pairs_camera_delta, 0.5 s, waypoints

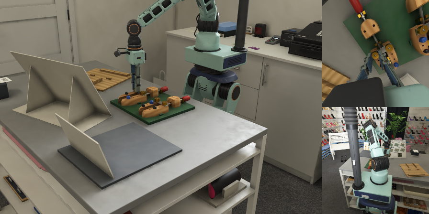R -119 -98 1634, 0 92 40, 43 36 -83, 22. Base. Camera 638, 1 -92 -40

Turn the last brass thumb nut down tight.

position x=+2 y=+1 z=+0 rotation rx=+0.4 ry=+0.4 rz=+0.0 grip=+10 | base forward=+0 left=+0 turn_left=+0.0
